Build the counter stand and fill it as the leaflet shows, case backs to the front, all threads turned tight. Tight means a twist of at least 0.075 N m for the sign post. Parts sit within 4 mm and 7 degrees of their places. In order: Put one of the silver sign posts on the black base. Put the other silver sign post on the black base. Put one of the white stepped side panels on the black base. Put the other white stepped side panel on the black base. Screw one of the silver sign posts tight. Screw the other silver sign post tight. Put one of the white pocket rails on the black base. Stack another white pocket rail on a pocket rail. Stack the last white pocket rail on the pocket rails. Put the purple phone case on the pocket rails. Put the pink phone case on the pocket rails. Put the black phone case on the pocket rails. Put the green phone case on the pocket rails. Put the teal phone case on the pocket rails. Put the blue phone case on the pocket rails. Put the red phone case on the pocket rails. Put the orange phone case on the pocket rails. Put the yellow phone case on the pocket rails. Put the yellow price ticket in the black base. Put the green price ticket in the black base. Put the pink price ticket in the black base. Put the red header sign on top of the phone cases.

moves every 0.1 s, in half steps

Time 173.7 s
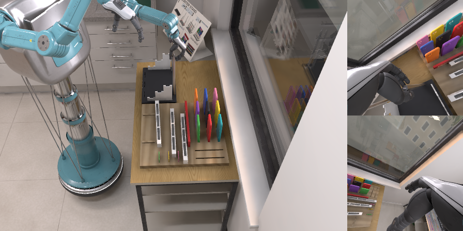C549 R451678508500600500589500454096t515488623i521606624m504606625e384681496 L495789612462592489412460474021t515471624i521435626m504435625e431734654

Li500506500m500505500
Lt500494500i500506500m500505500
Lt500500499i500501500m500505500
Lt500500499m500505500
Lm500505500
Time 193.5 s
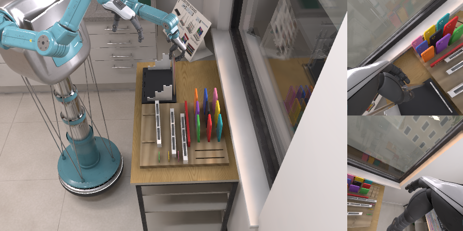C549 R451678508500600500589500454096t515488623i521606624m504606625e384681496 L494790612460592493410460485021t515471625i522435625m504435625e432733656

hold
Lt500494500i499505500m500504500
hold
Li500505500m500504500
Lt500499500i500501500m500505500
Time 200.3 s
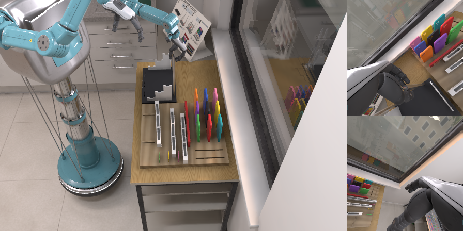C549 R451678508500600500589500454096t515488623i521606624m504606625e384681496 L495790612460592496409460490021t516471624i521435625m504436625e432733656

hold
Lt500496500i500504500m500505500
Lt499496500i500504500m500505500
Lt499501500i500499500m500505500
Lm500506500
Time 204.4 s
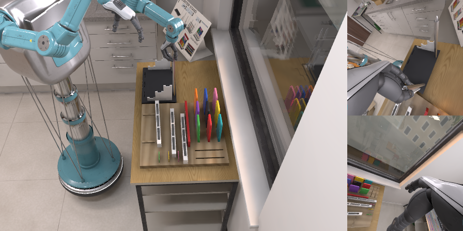C549 R452678508500600500589500454096t515488623i521606624m504606625e384681496 L493790612538591486585459468010t515470624i521441625m505449624e440722648

L497500499502438499500t500501500i500498501m500497500
L498500497500400500500t500501499i500497500m500496500
L501500493500382500500t500503499i500495500m500493500
L502500492500378500500t500503500i500497500m500488501e498504501
L505500493500378500500t500503500i500498500
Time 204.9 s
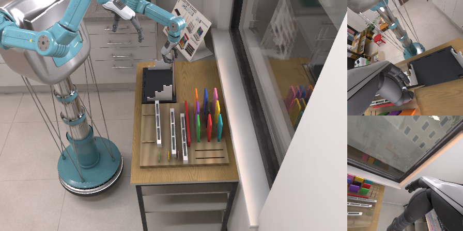C549 R451678508500600500589500454096t515488623i521606624m504606625e384681496 L493790612534591522578459548021t515473624i521436625m504438624e440724646

L508498493499378498500t500500501m500494501
L508500493499378498500t500498500i500499500
L507500496500378500500
L508500498500378500500
L509500500500378500500t500499500m500501500
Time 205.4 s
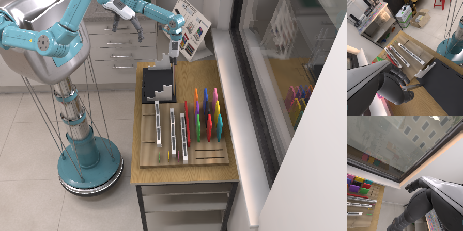C549 R451678508500600500589500454096t515488623i521606624m504606625e384681496 L494790611497591541492459591022t515472624i521435625m504435625e438726650

L509500504500378500500
L509500504499378498500
L507500505499378498500
L506500506498378501500e489508517
L505500509498378501500
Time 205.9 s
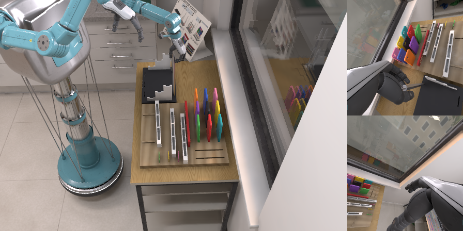C549 R451678508500600500589500454096t515488623i521606624m504606625e384681496 L494790612464591520420459544021t515471624i521435625m504436625e434730655

L502500508500386500500
L500500504499426498500
L500500500499470498500
hold
hold
hold
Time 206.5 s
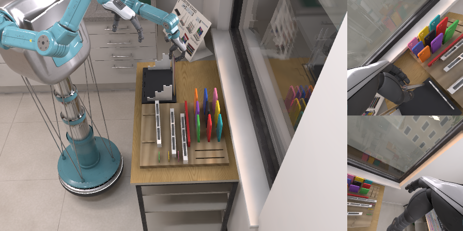C549 R451678508500600500589500454096t515488623i521606624m504606625e384681496 L494790612460592498409460496021t515471624i521435625m504436625e433732656

Lt500496500i500504500m500504500
hold
Lt500496500i500504500m500504500
Lt500496500m500504500
Lt500496500i500499500m500504500
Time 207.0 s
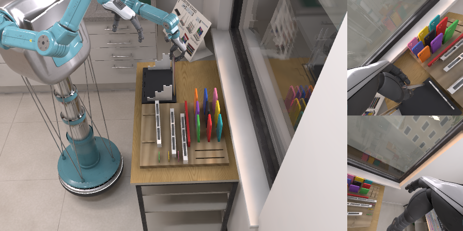C549 R451678508500600500589500454096t515488623i521606624m504606625e384681496 L494790612460592498409460496012t515467624i521438625m504441625e433732656

Lt500501500m500504500
Lm500504500
Lm500504500
Lm500505500
Lt500497500i500501500m500500499
Lt500493498i499504499m500500499
hold
Lm500501499
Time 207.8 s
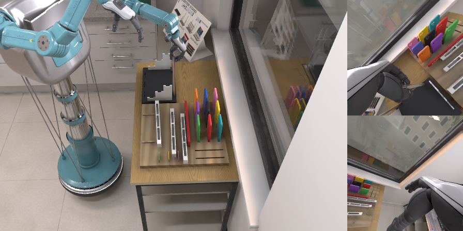C549 R451678508500600500589500454096t515488623i521606624m504606625e384681496 L494790612460592498409460496009t515465624i521438625m504445625e433732656

L500500500500502500500t501495499i500505499m500502499
L500500500500506500500t501493498i500505498m500503499
L502500499500512500500
L501500497501520502500i500505498
L501500497501528502500i500505499
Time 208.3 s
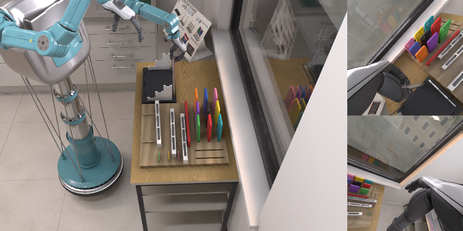C549 R451678508500600500589500454096t515488623i521606624m504606625e384681496 L494790612460592501409460504008t516465624i521439625m504447624e433731656

L500500496500552500500
L498500492500586500500
L495500491500610500500
L493500492500616500500
L492500493501618502500
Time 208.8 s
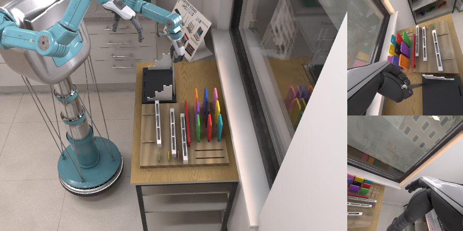C549 R452678508500600500589500454096t515488623i521606624m504606625e384681496 L494790612475592532443460572007t515465624i521439625m504447624e435729655

L490500494501618502500
L488500495501618502500
L487500498500618500500t501491497i500507498
L487500501501620502500t501489497m500502499
L488498502503620501500i499507498
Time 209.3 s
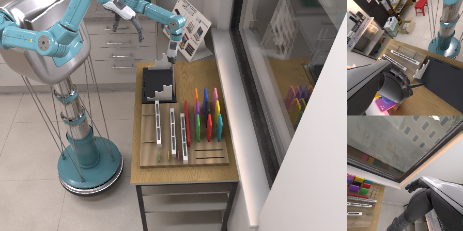C549 R452678508500600500589500454096t515488623i521606624m504606625e384681496 L494790612516591537535459584007t515465624i522439625m504447624e438726649

L487498505503618501500
L488500507503618501500
L489498509503618501500
L492498511503618501500
L495498512503618501500e505486509
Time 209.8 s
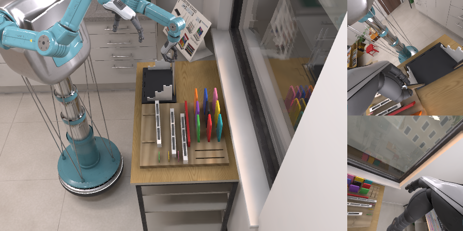C549 R452678508500600500589500454096t515488623i521606624m504606625e384681496 L494790612541591505591459511007t515466624i521440625m504447624e440724647

L495498512503618501500e505486513
L497498511502594499500
L497498506502548499500
L496498505502514499500
hold
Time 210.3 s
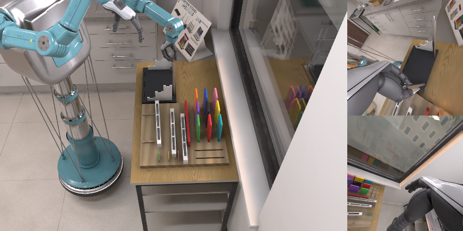C549 R452678508500600500589500454096t515488623i521606624m504606625e384681496 L493790612537591483583459463007t515466624i521440625m504448624e441722648

hold
L496500505502496499500t500493498i500503499m500501500
L496500505502494499500t499500500i500499500m500499500
L496500505500488500500t500501500
L497500502500476500500t500501500i500498500m500498500
L497500499502442499500t501501499i500497500m500497500
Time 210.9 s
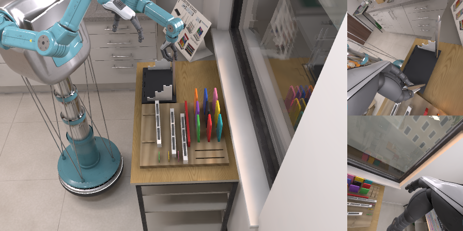C549 R451678508500600500589500454096t515488623i521606624m504606625e384681496 L493790612538591487587459471012t515470625i521439625m504447624e440722648

L499500494502406499500t501501499i500497500m500496500
L501500493499388498500t501502499i500497500m500496500
L501500493499384498500i500499500
L503500494500384500500i500501500
L505500493500384500500t500499500i500501500m500494500
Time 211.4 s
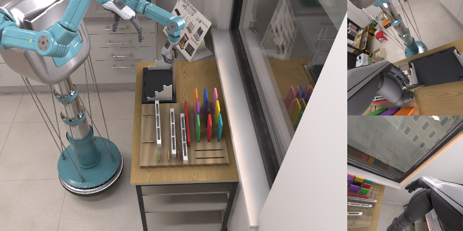C549 R451678508500600500589500454096t515488623i521606624m504606625e384681496 L493790612536591520579459545018t515472624i521436625m504442624e439724647

L508500493500384500500i500500501m500494501
L510498497500386500500i500499500e495504519
L509500500500386500500e494504522
L509500500500384500500m500499501e490506524
L509500500499384498500
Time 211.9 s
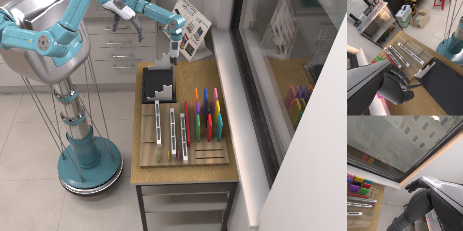C549 R451678508500600500589500454096t515488623i521606624m504606625e384681496 L494790611496591541493459591020t515471624i521436625m504436625e438726651

L508500502499384498500m500499500
L507500505497384499500
L507500508498384501500
L505500509500384500500
L504500507500392500500
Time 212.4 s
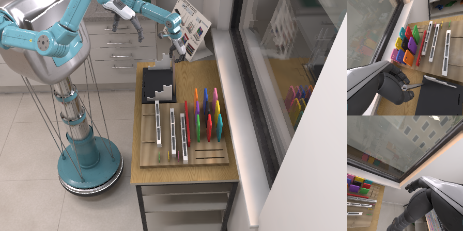C549 R451678508500600500589500454096t515488623i521606624m504606625e384681496 L494790612463591518418459540021t515471624i521435625m504435625e434729656

L502500503499430498500
hold
L500500500500496500500
L500500500
hold
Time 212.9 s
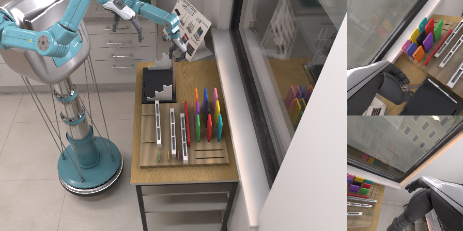C549 R451678508500600500589500454096t515488623i521606624m504606625e384681496 L495790612460591505409460513021t515471624i521435625m504435625e433731656

Lt500497500i500503500m500505500
hold
Lt500497500i500504500m500505500
Lt500497500i500504500m500505500
Li500504500m500505500
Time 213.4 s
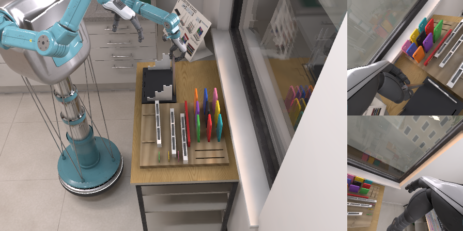C549 R451678508500600500589500454096t515488623i521606624m504606625e384681496 L495790612460591505409460513012t516468624i521439625m504442625e433731656

Lt499500500i500499500m500505500
Lt500502500m500505500
Lm500505500
Lt500497499i500503499m500500499
Lt500493499i500506499m500501499
Lt501489497i500508498m500501498
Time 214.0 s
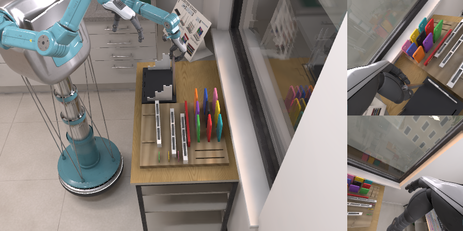C549 R452678508500600500589500454096t515488623i521606624m504606625e384681496 L495790612460591505410459513009t515467624i521439625m504446625e433731656

Lt501492498i500506498
Li500506498m500502499
L500500500500502500500
L499500498500506500500i499507498
L499500498500512500500t501492498
L499500498500520500500
